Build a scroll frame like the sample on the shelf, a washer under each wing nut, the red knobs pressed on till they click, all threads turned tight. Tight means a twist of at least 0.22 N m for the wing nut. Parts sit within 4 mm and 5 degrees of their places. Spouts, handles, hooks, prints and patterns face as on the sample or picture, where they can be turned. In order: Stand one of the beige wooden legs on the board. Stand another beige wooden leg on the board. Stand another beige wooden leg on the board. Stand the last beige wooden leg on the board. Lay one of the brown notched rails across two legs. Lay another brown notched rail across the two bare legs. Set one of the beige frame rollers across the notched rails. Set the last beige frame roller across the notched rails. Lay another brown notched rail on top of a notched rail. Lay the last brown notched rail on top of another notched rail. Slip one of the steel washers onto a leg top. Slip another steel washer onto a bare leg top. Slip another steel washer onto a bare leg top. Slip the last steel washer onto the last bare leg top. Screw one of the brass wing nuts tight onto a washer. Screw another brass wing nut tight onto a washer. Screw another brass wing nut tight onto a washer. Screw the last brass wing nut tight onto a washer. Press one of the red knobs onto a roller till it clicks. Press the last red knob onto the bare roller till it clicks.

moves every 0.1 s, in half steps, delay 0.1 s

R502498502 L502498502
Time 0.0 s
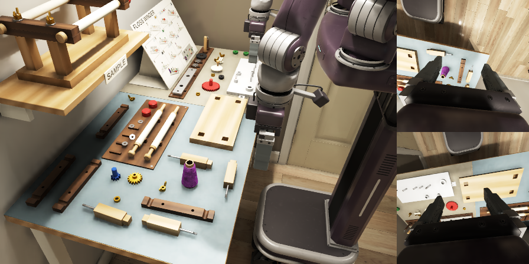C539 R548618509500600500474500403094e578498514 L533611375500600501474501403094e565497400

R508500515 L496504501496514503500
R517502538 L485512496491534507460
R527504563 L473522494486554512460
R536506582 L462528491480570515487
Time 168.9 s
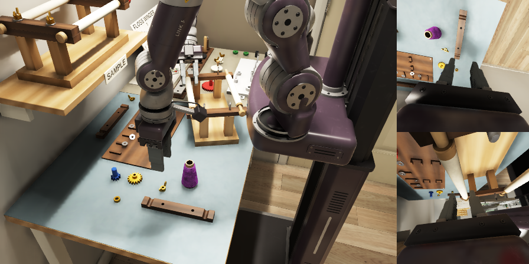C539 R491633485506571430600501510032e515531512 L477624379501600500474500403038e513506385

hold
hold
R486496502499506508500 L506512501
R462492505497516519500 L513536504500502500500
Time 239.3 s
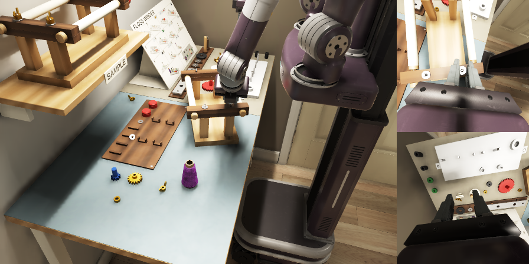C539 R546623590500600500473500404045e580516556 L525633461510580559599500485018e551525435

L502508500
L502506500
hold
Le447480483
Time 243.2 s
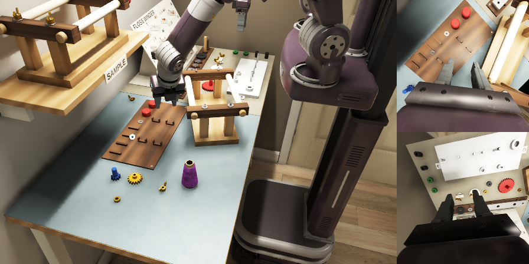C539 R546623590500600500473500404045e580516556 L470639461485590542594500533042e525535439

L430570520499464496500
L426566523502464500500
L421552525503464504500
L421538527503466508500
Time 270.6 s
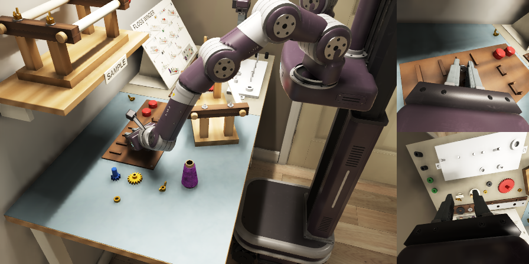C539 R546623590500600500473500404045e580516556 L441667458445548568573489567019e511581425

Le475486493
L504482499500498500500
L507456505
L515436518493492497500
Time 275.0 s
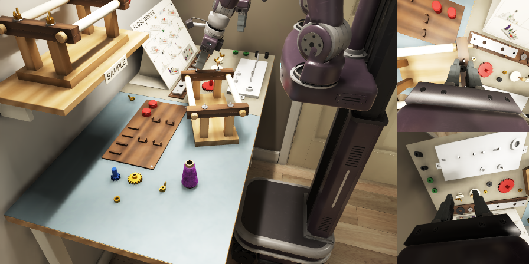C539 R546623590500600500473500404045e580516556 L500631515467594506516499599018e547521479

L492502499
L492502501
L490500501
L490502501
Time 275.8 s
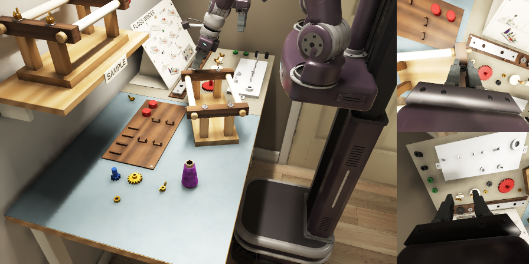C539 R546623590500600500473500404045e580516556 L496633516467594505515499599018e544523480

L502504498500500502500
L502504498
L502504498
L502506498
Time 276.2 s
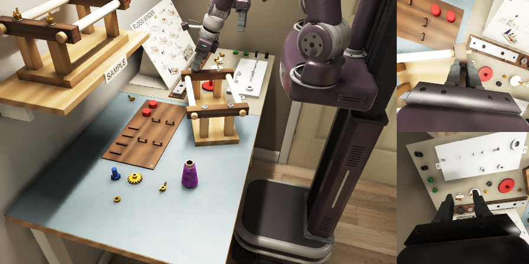C539 R546623590500600500473500404045e580516556 L496634516466594505515500599018e544524481

L502508498
L502508498
L502508498
L502508498
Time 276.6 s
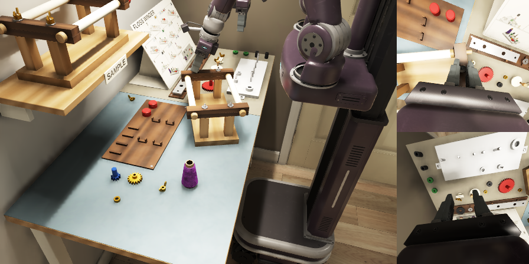C539 R546623590500600500473500404045e580516556 L496636516466594505515500599018e543525481

L502506498
L502498498
hold
hold
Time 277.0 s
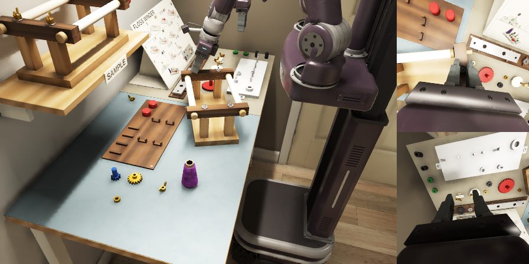C539 R546624590500600500473500404045e580516556 L496636516466594505515500599018e543526482

hold
hold
hold
L502498498500500500511
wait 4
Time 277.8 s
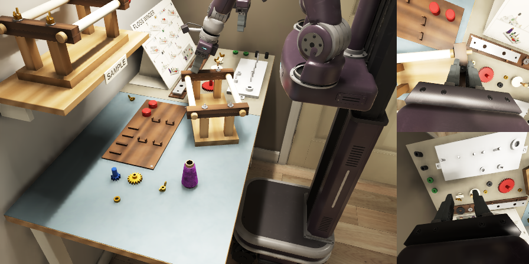C539 R546623590500600500473500404045e580516556 L496636516466594505515500599018e543526482

hold
hold
L503488495
L505474495
L508464497
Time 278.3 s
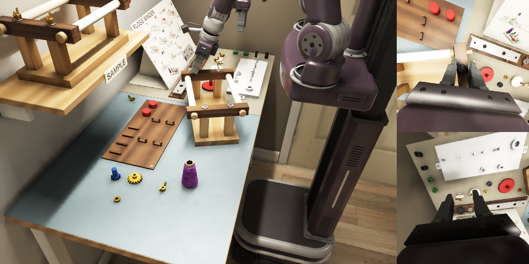C539 R546624590500600500473500404045e580516556 L496636516466594505515500599029e543525481

L508464499
L506476497
hold
L502498498
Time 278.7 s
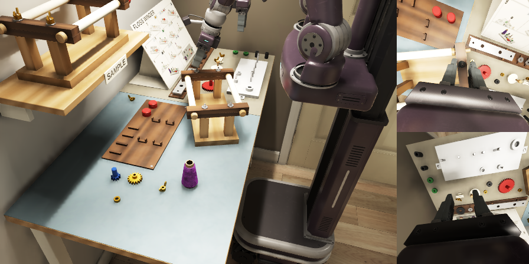C539 R546623590500600500473500404045e580516556 L497629516466594506515500599029e546521479

hold
hold
hold
L500498470503478495500
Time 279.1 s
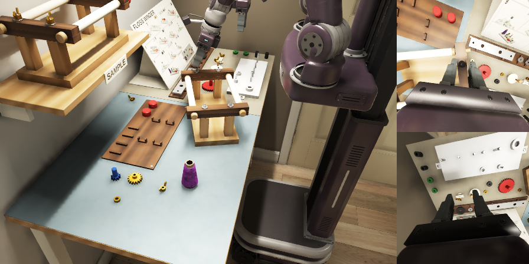C539 R546623590500600500473500404045e580516556 L497629516466594505515500599029e546521479

L498498442507454493509
L489490421513432494500
L480478414518418495500
L473472409520410497500
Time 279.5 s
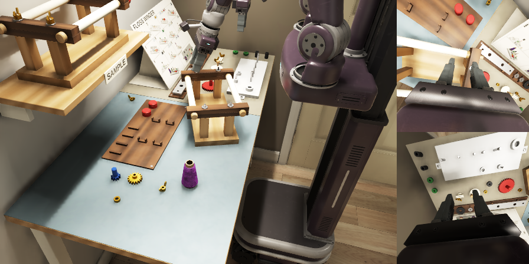C539 R546624590500600500473500404045e580516556 L495628504469595500479493597038e545519475

L470472405520408499500
L472476403520408501500
L472478401520408501500
L474484401518408501500
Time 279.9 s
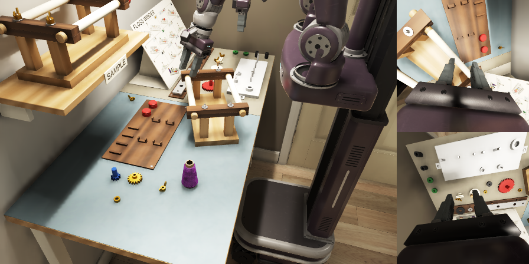C539 R546623590500600500473500404045e580516556 L489623485472596495424480562038e544515464

L474490399516408502500
L476496398516408502500
L478500398516406502500
L482506400514408502500
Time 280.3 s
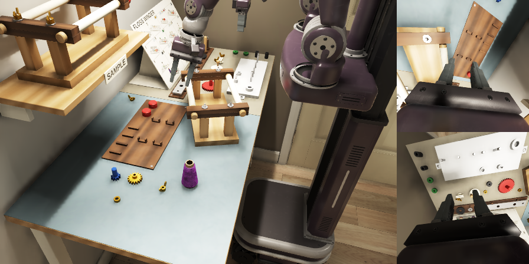C539 R546623590500600500473500404045e580516556 L483621464476597491403476498038e542514455

L482510400514408502500
L482516402514408502500
L484522403512408502500
L485528405512406502500
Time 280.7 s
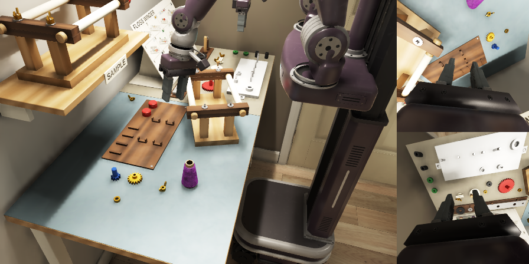C539 R546623590500600500473500404045e580516556 L479624444483598488426480436038e537516447

L483532407512406502500
L483540409513406504500
L483546411513408504500
L484552415511408505500
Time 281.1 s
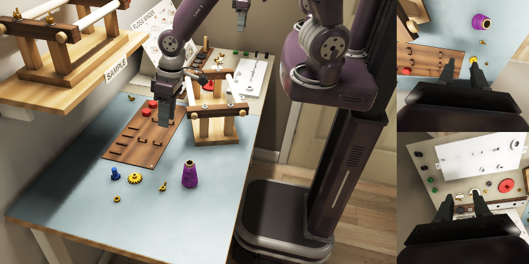C539 R546623590500600500473500404045e580516556 L475632425490599489483487402038e530523438

L483558420510408503500
L483566426512406502500
L486572429513406504500
L494576442510408503500
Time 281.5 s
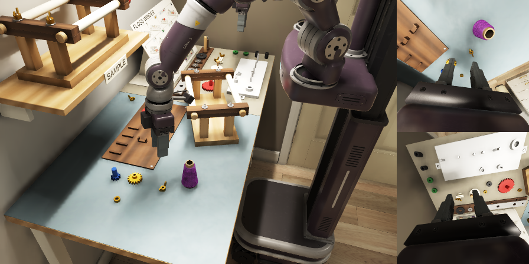C539 R546623590500600500473500404045e580516556 L471645409496600493548496413038e521535427

L500576456510416501500
L511566474510430497500
L519550489507446495500
L514526498504470497500
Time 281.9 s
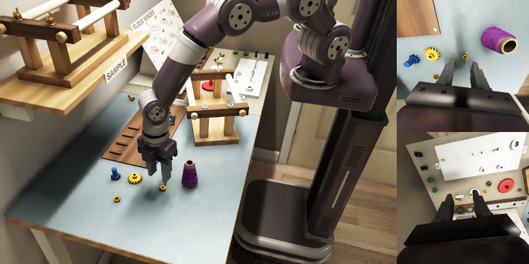C539 R546623590500600500473500404045e580516556 L472660401501600500588499452038e516549418

hold
hold
hold
hold
hold
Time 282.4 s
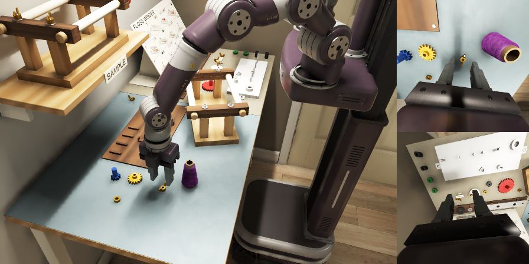C539 R546623590500600500473500404045e580516556 L473663401501600501591499459038e515552416

L502498502
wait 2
L502498502
hold
L502502500
L502518498500510500500
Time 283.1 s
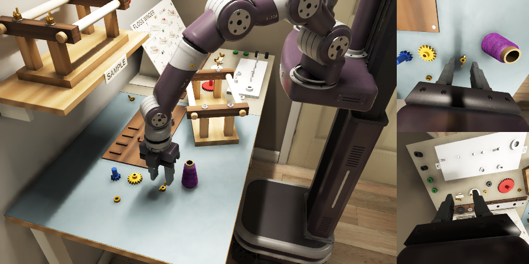C539 R546623590500600500473500404045e580516556 L473663401501600501591499459038e515551417

L502536498500520500500
L502540498500518502500
L500534498
L502518500
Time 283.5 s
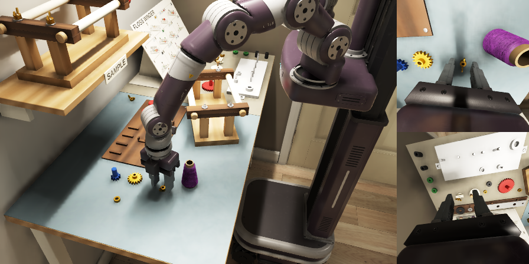C539 R546623590500600500473500404045e580516556 L473670401501600501587500450038e514557416

hold
hold
L502498502
L502498500500500500461
L502498500
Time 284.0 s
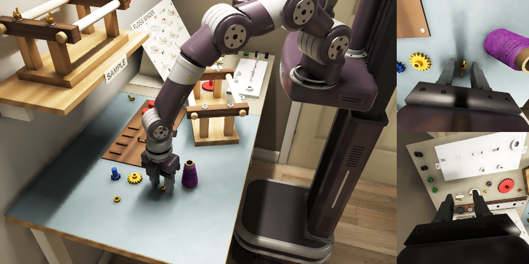C539 R546623590500600500473500404045e580516556 L473671401501600501587500450038e513559415

hold
hold
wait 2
L502472500
L504444501500496500500
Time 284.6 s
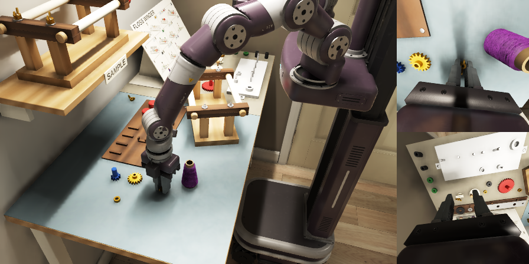C539 R546623590500600500473500404045e580516556 L473671401501600501587500450015e513559415

L502422512500484500500
L498414527500472500500
L496418545500464498500
L499426561502462498500
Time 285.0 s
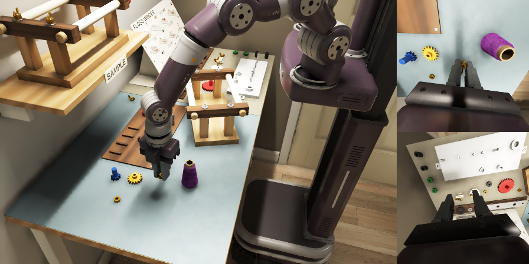C539 R546623590500600500473500404045e580516556 L473657403500600500591500459015e517547418

L511436575502462500500
L526444581502462500500
L542448583500462498500
L550452584500462498500
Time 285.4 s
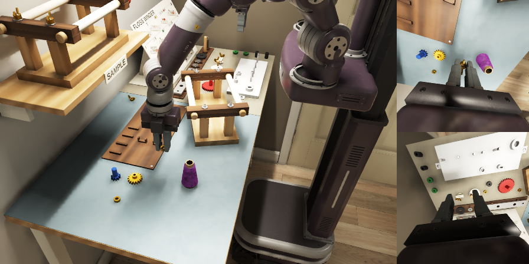C539 R546623590500600500473500404045e580516556 L475644417500600500599500486015e521535427

L558456583502464500500
L564460580502462500500
L567466575502462498500
L568470569502462498500
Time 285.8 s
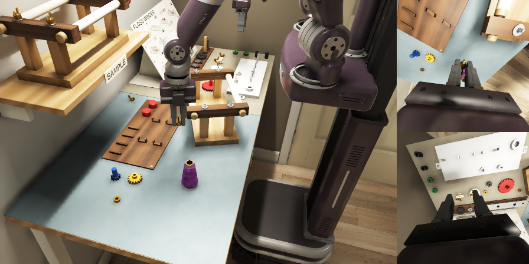C539 R546623590500600500473500404045e580516556 L486634434500600500599500513015e531523437

L563476560502462498500
L558482550502462498500
L550492539502462498500
L541500531502464500500
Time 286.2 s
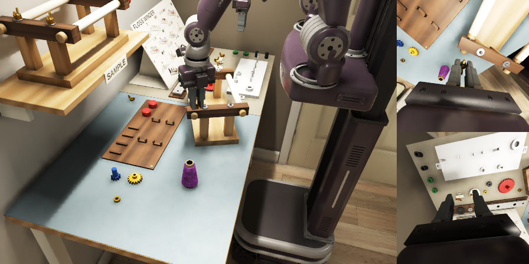C539 R546623590500600500473500404045e580516556 L499629447501600500592499539015e541516444

L527506518502470500500
L518508510500478500500
L508506503500488500500
hold
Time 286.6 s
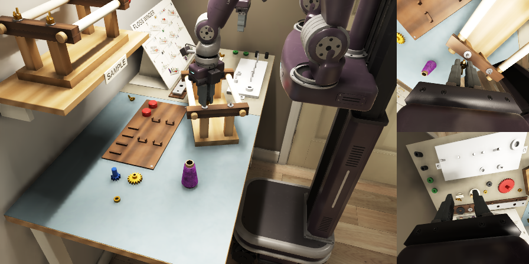C539 R546623590500600500473500404045e580516556 L505630452501600500581499558015e543515446

hold
L502498500
hold
L502498502
L501500506
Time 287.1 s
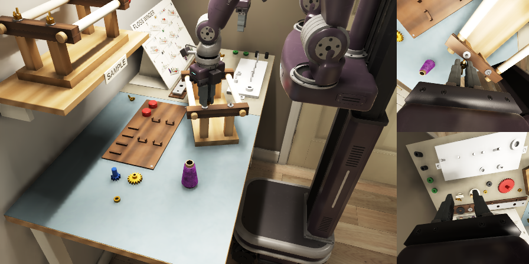C539 R546623590500600500473500404045e580516556 L505631452501600501580499559015e543515446

L499502508
L497502510
L499502510
L499502508
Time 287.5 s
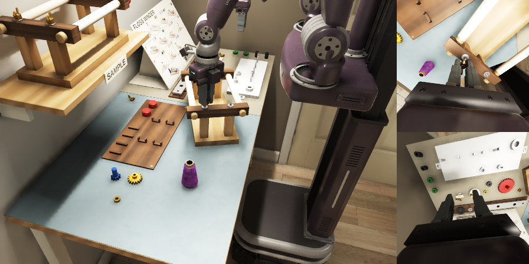C539 R546623590500600500473500404045e580516556 L504631454501600500581499559015e543516447

L499502508
L499502510
L501502508
hold
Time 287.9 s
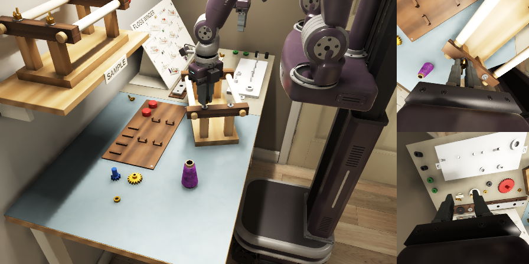C539 R546623590500600500473500404045e580516556 L504632456501600500581499559015e542516448

L502502500
hold
L502504498
hold
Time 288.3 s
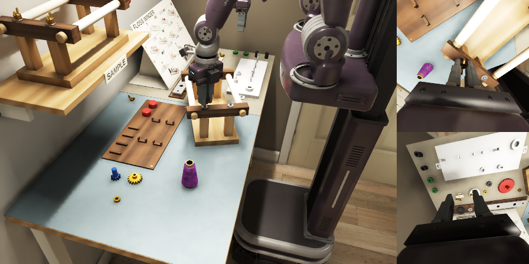C539 R546623590500600500473500404045e580516556 L504633456501600500581499559015e542517448

L502504500
L500506500
L502508500
L502506500
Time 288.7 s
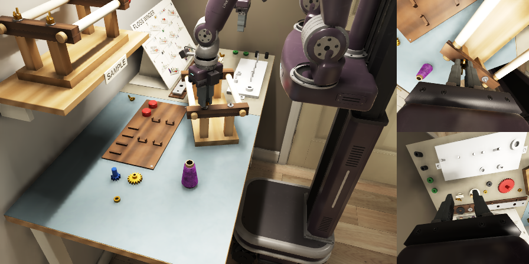C539 R546623590500600500473500404045e580516556 L504634456501600500581499559015e541518449

L502504500
hold
hold
L500498500
hold
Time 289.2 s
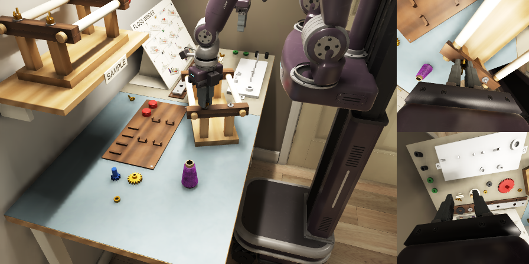C539 R546623590500600500473500404045e580516556 L504635456501600500581499559015e540518449

hold
hold
hold
L502500498
L504504497
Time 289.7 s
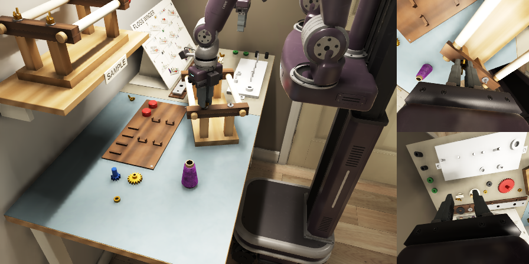C539 R546623590500600500473500404045e580516556 L504635456501600500581499559015e540518449

L504504497502532502500
L504504497500576500500
L502506498500604500500
L502504498500612500500
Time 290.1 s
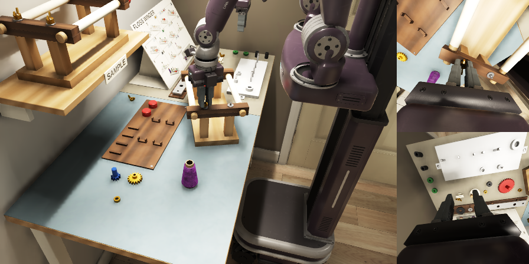C539 R546623590500600500473500404045e580516556 L504635456500600501596499529015e540518449

L504504497500612500500
L504504497500612500500
L502504498500612500500
L502504498500612500500
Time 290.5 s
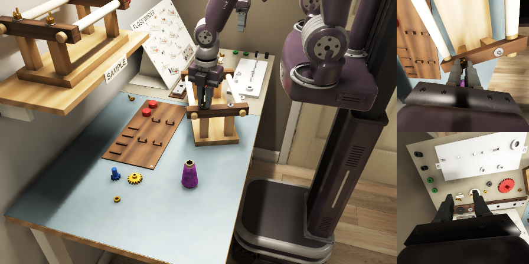C539 R546623590500600500473500404045e580516556 L504635456501600501587500451015e540518449

L502504498500614500500
L504504497500614502500
L504504497500614502500
L504504497500612500500
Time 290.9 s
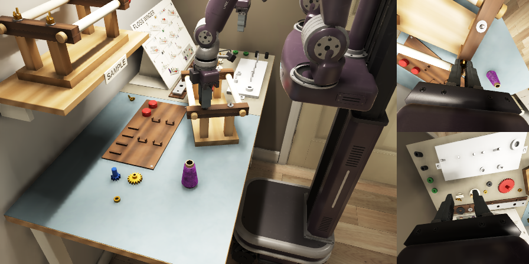C539 R546623590500600500473500404045e580516556 L504635456500600501525501403015e540518449

L502504500498612500500
L502504500498614500500
L504504497500614500500
L504504497500614500500
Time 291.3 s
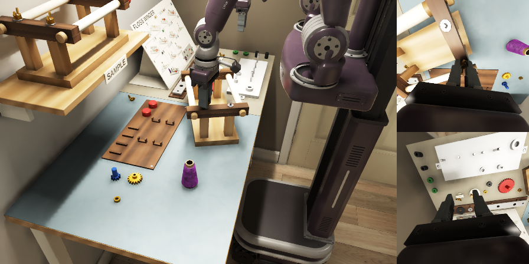C539 R546623590500600500473500404045e580516556 L504635456500600501447501415015e540518449

L504504497500612500500
Re500498500 L502504498500612500500e504508499
L502504498500614500500
L504504497500614502500
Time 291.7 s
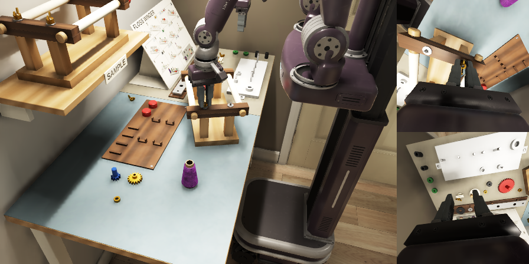C539 R546624590500600500473500404045e580516556 L504635456501600501401501490015e541519448

L504504497500612502500
L502504498500612502500
L502504498500614500500
L502504498500614500500
